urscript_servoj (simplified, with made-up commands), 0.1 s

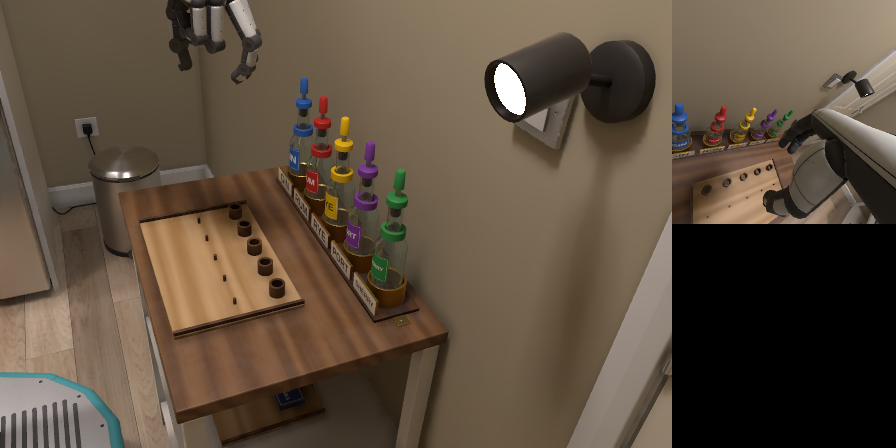R joints -8 -7 107 -55 71 46, 572 -25 359, 1 -2 -100, 70 -71 2, 81, tips 21 15 177, 34 117 178, 9 118 178, -14 57 94, -31 55 84. Torso joints 464. Base. Camera 364 -945 690, 36 75 -56, 91 -40 5
servoj([-0.1473, -0.1265, 1.8731, -0.9585, 1.2408, 0.8104])
rq_move(103)
set_thumb([0.021, 0.015, 0.177])
set_index([0.034, 0.117, 0.178])
set_middle([0.009, 0.118, 0.178])
set_ring([-0.014, 0.057, 0.094])
set_little([-0.031, 0.055, 0.084])
set_torso([0.464])
set_base([0.000, 0.000, 0.0000])

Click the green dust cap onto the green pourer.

servoj([-0.1650, -0.1378, 1.8727, -0.9565, 1.2744, 0.7971])
set_index([0.034, 0.118, 0.178])
set_little([-0.030, 0.056, 0.084])
set_base([0.000, 0.000, 0.0001])
